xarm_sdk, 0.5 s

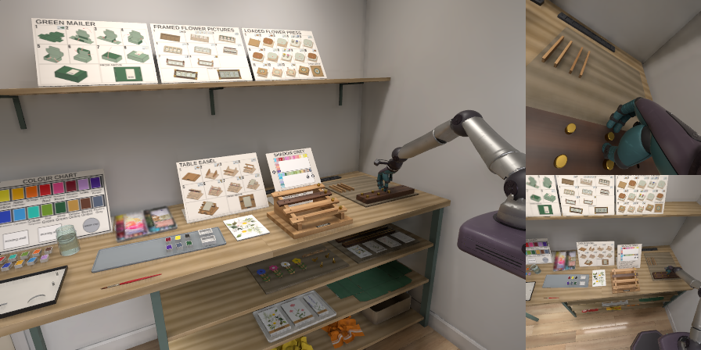R 762 -183 50, 0 0 -100, 94 -34 0, 24, tips 15 27 124, 23 67 125, 6 67 125, -10 41 66, -22 39 60. Base. Camera -350 997 580, 88 -38 -27, -40 -91 -4
arm.set_servo_cartesian([761.6, -182.7, 50.2, 179.9, 0.1, 70.4])
arm.set_gripper_position(217)
arm.move_thumb(14.8, 27.3, 124.1)
arm.move_index(23.4, 66.6, 125.0)
arm.move_middle(6.3, 66.9, 124.9)
arm.move_ring(-10.0, 40.6, 66.1)
arm.move_little(-21.5, 38.6, 59.6)
base.move(0.0, 0.0, 0.0)

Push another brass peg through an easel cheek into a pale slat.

arm.set_servo_cartesian([761.6, -182.9, 48.8, 179.9, 0.1, 70.4])
arm.set_gripper_position(136)
arm.move_thumb(14.7, 32.3, 124.2)
arm.move_index(23.4, 61.2, 125.0)
arm.move_middle(6.3, 61.2, 124.9)
arm.move_ring(-10.0, 40.5, 66.3)
arm.move_little(-21.3, 38.6, 59.7)
base.move(0.2, 0.0, 0.0)
